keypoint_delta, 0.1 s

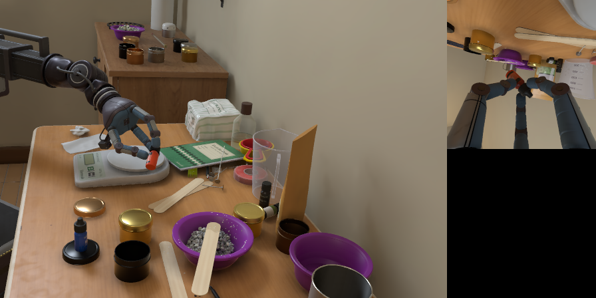R -117 405 895, 69 40 -60, 72 -31 62, 22, tips 0 -19 145, 17 9 146, -17 9 146. Camera 1203, 4 40 92, 100 -10 0

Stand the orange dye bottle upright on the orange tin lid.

R452503474506515517496490490t500500500i498500499m503500499
